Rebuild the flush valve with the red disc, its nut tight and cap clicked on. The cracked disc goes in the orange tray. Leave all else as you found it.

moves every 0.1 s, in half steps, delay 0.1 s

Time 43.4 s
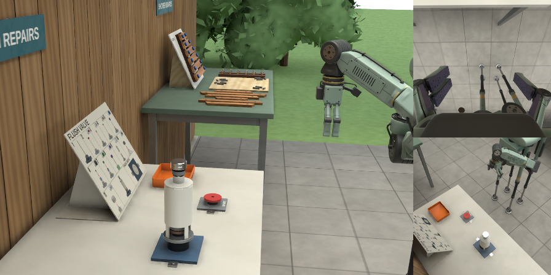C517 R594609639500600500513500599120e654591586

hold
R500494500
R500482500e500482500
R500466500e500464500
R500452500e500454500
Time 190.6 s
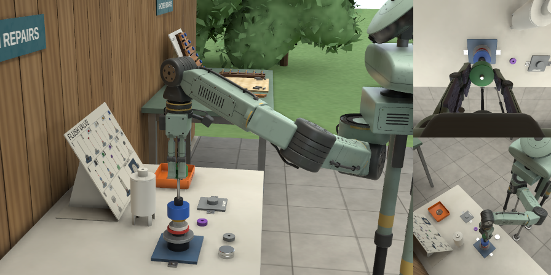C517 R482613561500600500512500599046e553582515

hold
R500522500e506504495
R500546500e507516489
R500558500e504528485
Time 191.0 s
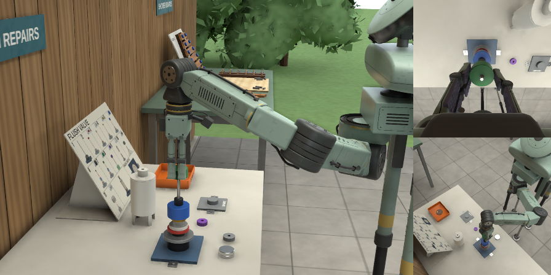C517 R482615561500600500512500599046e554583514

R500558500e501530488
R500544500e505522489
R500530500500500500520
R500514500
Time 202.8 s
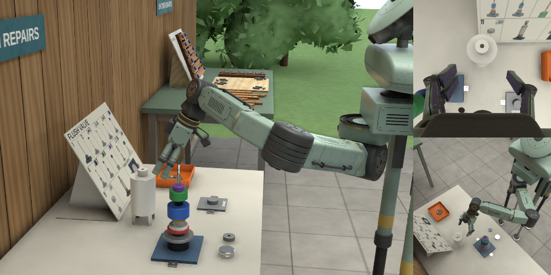C517 R469628601456590505511500599099e544586522

hold
hold
hold
R490496501
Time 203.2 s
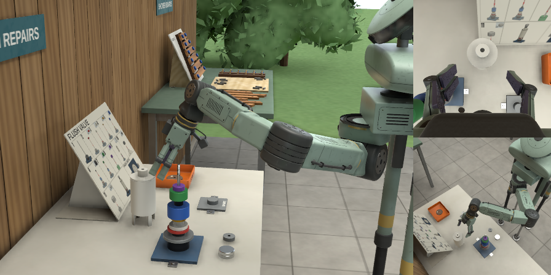C517 R467628601455589505511500599099e543586522

R480498502
R466518504
R454538505
R452554505
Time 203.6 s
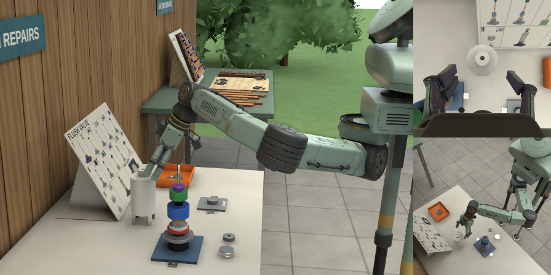C517 R462630601455589505511500599099e541587524

R456558505e477530515
R470548503e485518512
R484536502
R492524501
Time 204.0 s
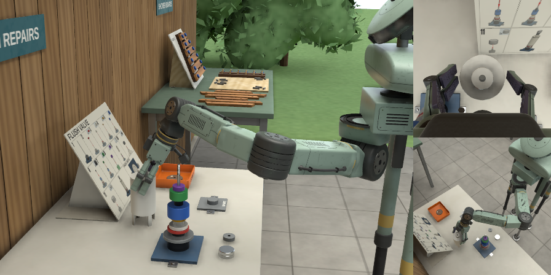C517 R454641602455589505511500599099e536593527

R496516500500500500464
R498510500
R500506500
hold
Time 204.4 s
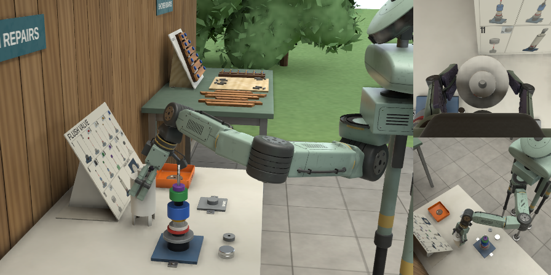C517 R453644602455589505511500599091e535595528

R500500500
hold
hold
hold
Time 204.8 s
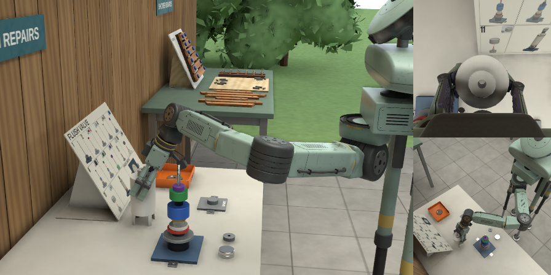C517 R453645602455589505511500599073e535595528

hold
R500478500
R502454498
R505428493e510466499
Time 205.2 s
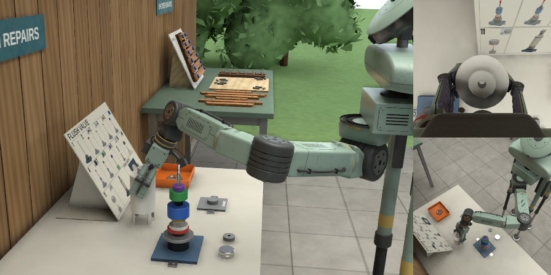C517 R453641602455589505511500599073e535595528

R511412487e516458496
R516402478e523454491
R519404470e527456489
R524406465e530462485
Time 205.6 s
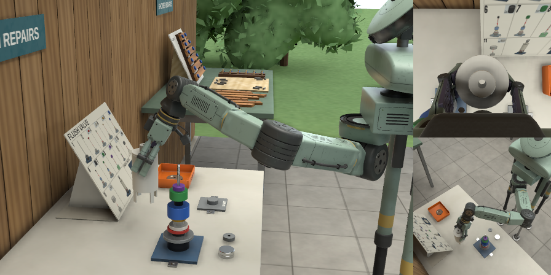C517 R455622599455589505511500599073e539586527

R528410461e532464484
R529412456e528480481
R531416452e522498479
R534418446e528490479
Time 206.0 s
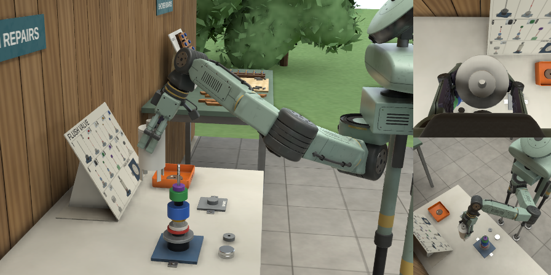C517 R462602590455589505512500599073e545579523

R538424443e536480480
R542424441500500500500e542476477
R541430437e544478477
R545436431e545482475
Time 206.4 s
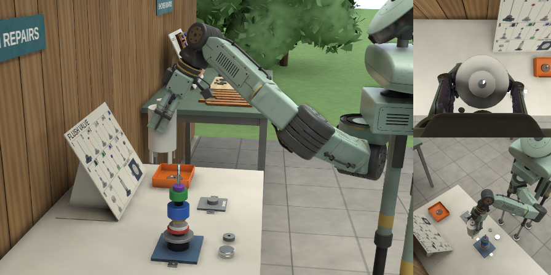C517 R470586577454589505512500599073e553576519

R545450431e545490475
R540476441e543500473
R529506454e543504473
R515544474e533518472
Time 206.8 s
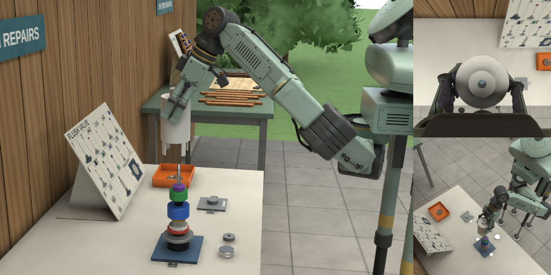C517 R480577564454589505512500599073e563574513

R505574489e519538472
R502594498e511550473
R502600500e511552475
R500600500e509556477
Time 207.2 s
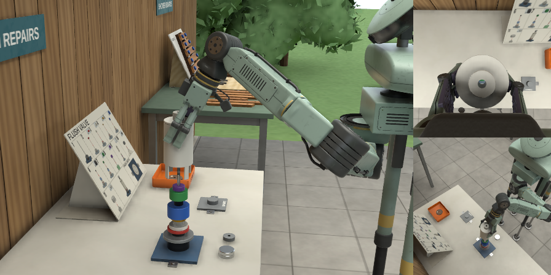C517 R481594562455589505511500599073e568581506

R500594500e508552481
R500578500e508542485
R502562500e507532489
R502540500
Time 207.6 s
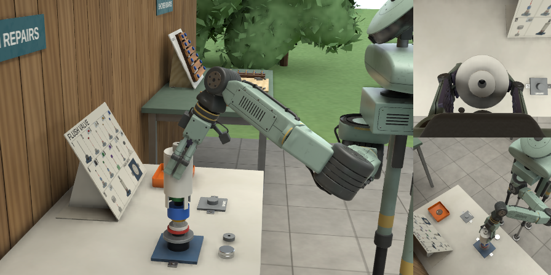C517 R481613562455589505512500599073e570592502

R500524500
R500512500
hold
hold
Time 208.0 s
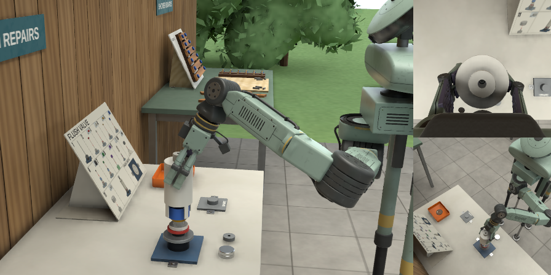C517 R481618562455589505512500599073e571596501

hold
R500500500
R500502500
R500506500
R500508500
R500510500
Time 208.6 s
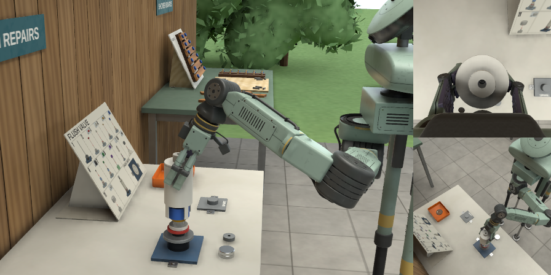C517 R481619562455589505512500599073e571596501

R500510500
R500510500
R502510500
R502512500
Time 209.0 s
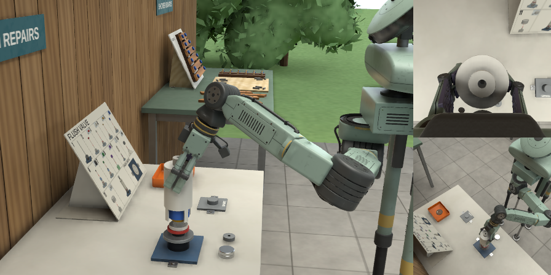C517 R481621562455589505512500599073e571598501

R500510500
R500510500
R500510500
R500510500
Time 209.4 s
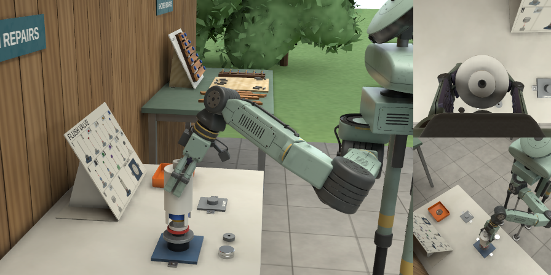C517 R481624562455589505512500599073e571599500

R500510500
R500510500
R500510500
R500508500
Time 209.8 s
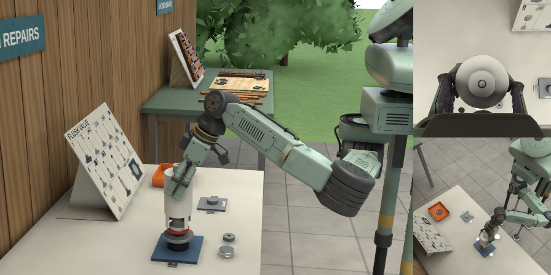C517 R481626561455589505512500599073e571601500

hold
hold
hold
R500512500e504496500
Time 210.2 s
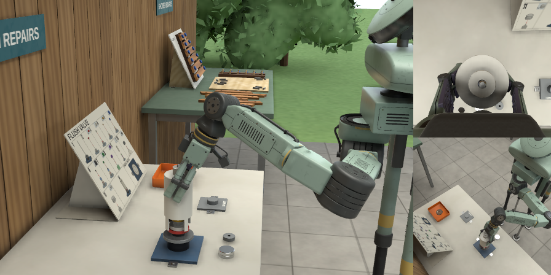C517 R481627561455589505511500599073e571601500

R500524500498500498500e504502498
R502524500
R502520500500500500525
R500512500
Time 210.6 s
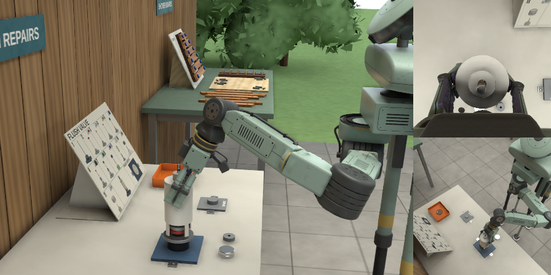C517 R481632562455589504512501599073e572602500

hold
R500502500
hold
hold
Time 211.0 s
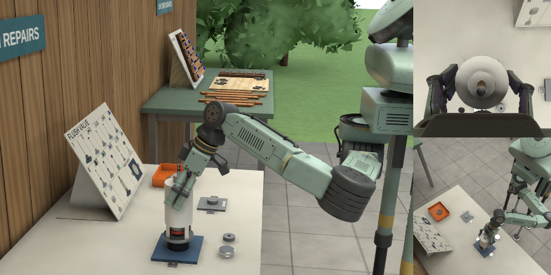C517 R481633562455589505512501599098e572603499

hold
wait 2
R520490498500496498500
R544478497501488494460
R574468496503480492460e539470490
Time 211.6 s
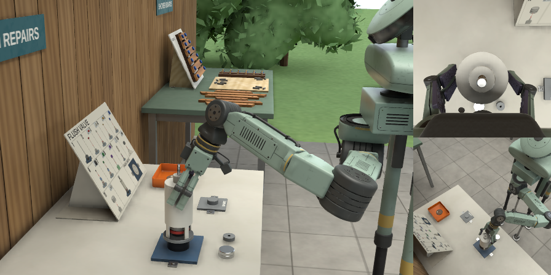C517 R484632561456590504509500600098e573603499

R592468496505474487460e547466489
R599480499506470485460e545472491
R599492503506468483464e542476493
R595506507506468483500e540482494
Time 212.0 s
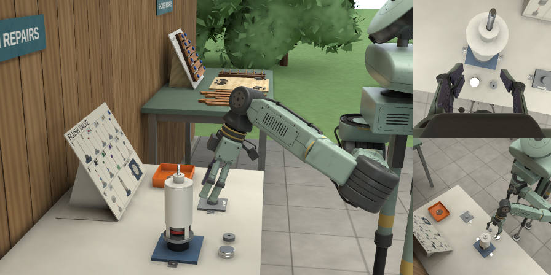C517 R504626561463593499489496599071e582597497

R590518512506468483500e536488494
R584532515506468483500e530490497
R576542518506468483500e524492497
R565552521508468483500
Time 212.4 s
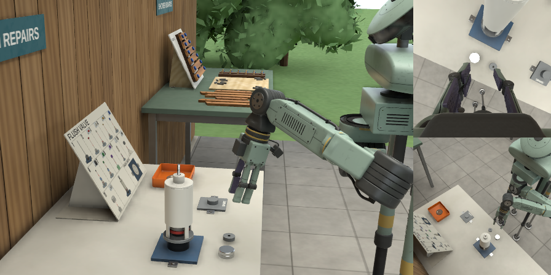C517 R523631563474597496465495593048e590594496

R555562524508468483500
R537572528506468483500
R518578532506468483500
R486578534506468485500
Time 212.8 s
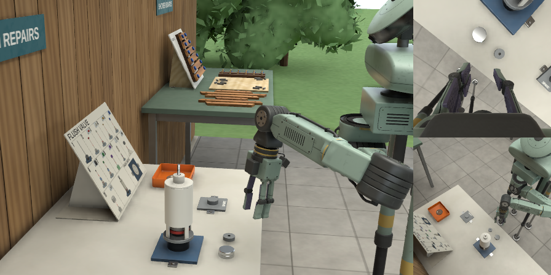C517 R533645569487599496443496582048e590594496

R457574533506468485500e421512517
R440556525505474487500e424508521
R435534515503482492500
R447516510504488496500
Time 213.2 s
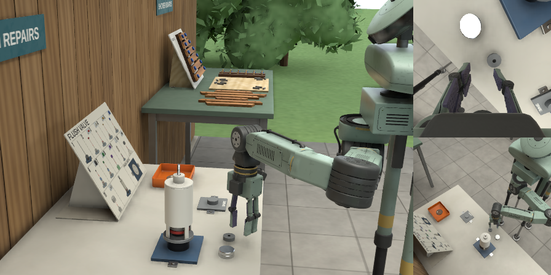C517 R523660575498600498426500567048e575597499

R462508506504492498500
R480502502
R494500501500498502500
hold
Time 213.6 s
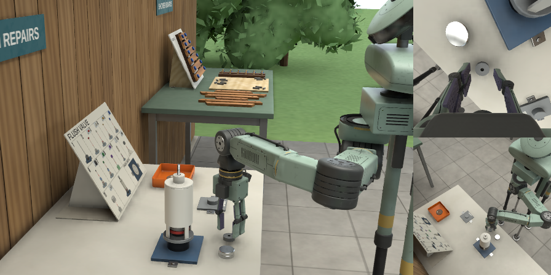C517 R516661576501600500423500563048e568599502

hold
R500512500
R500524500
R500522500
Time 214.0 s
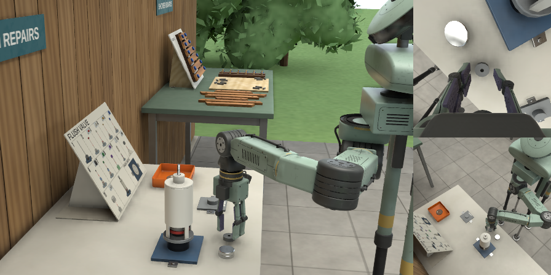C517 R516663576500600500422500563048e568599502

R500516500500500500473
R500510500
R500506500
hold
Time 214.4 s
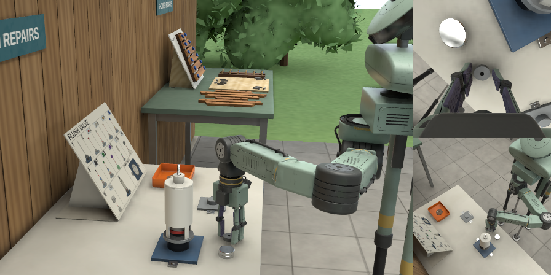C517 R516666576500600500422500563039e567601502

hold
hold
hold
hold
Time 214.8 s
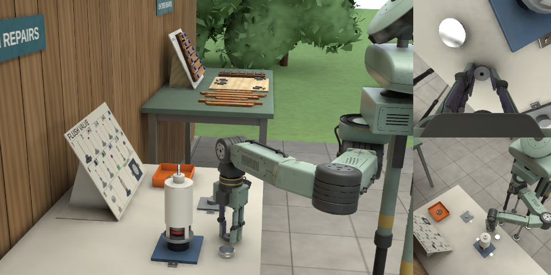C517 R516667576500600500422500563032e567601502

R500478500500498500500
R498452500500492500500e502470504
R496430498500480500500e505456506
R494420497500472500500e505454508
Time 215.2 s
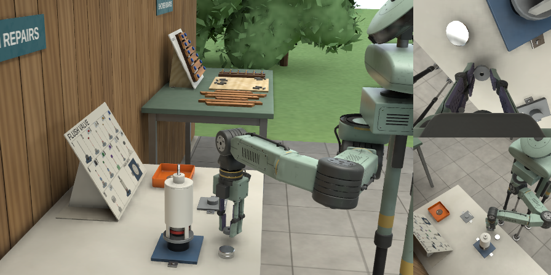C517 R516660576500600500420500559032e568598502

R489418495500468500500e505452509
R487424493500466498500
R483430494500464498500
R481434494500464500500
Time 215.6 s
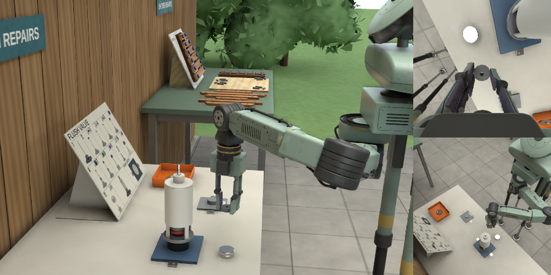C517 R514642575500600500407500538032e569588504

R481440492500466500500
R479442490500466500500
R475442491500466500500
R475444489500466500500e502458518
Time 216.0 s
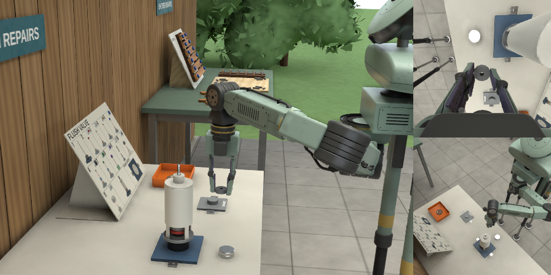C517 R509629573500600500401500512032e569580506

R472444487500466500500
R470446485500466500500
R466448486498466500500
R464450486498466500500e484484518
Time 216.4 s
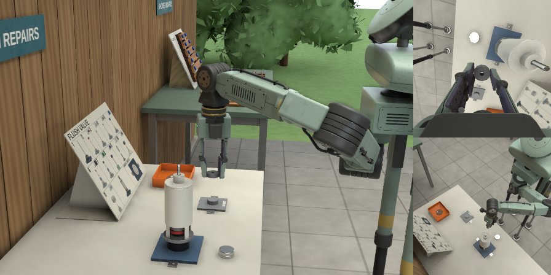C517 R503616570501600500401501486032e569572510

R460450484500466502500e475498515
R456452481500466502500e476490519
R449452477498466500500
R447456476498468500500
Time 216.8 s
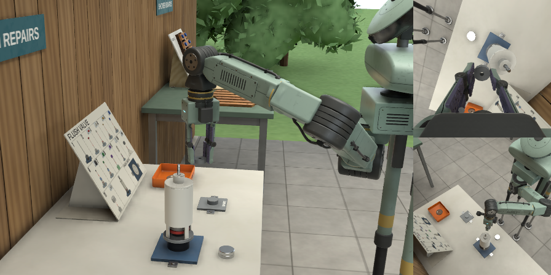C517 R494606567500600500408500461032e565569514

R447470476500474500500
R453486479500480502500
R466504488498486502500
R483518494498492502500
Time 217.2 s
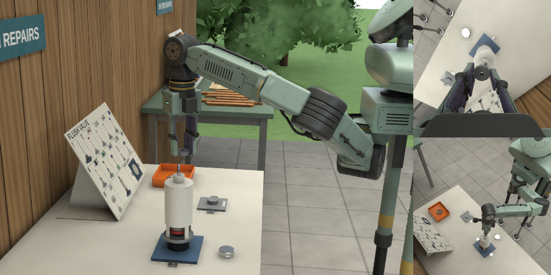C517 R483600562500600501417501445032e559566520

R494524497
R498520498500498500500
R500512500
hold
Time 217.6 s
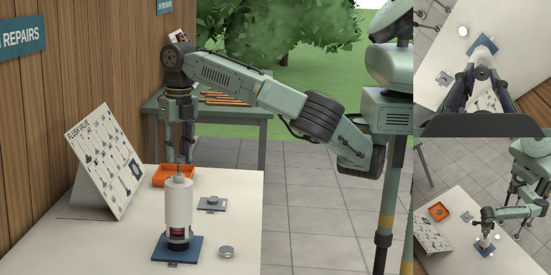C517 R482604561500600500418500442032e558568519

hold
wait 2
R500502500
R500506500
R500510500
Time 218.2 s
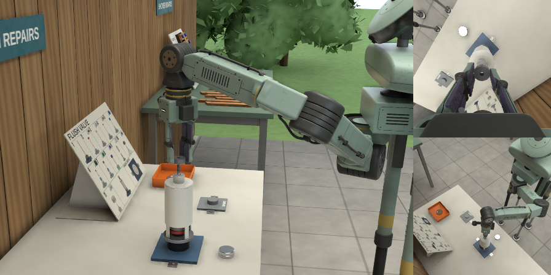C517 R482605561500600500418500442032e558568519

R500510500
R500510500
R500510500e502498500
R500510500
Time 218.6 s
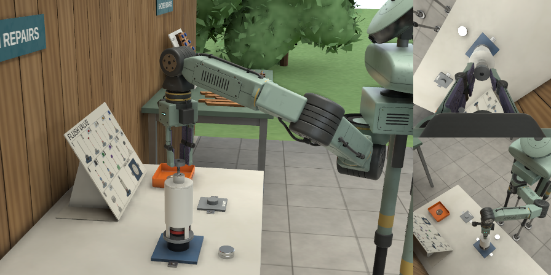C517 R482607561500600500418500442032e558569519

R500510500
R500510500
R500510500
R500510500
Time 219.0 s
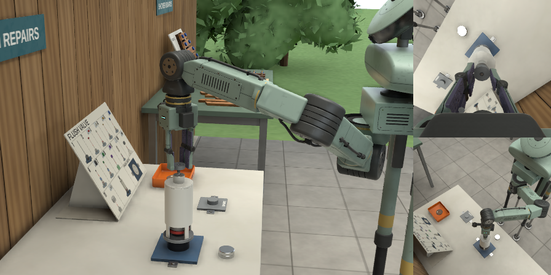C517 R482609561500600500418500442032e558569518

R500512500
R500512500
R500510500
R500510500
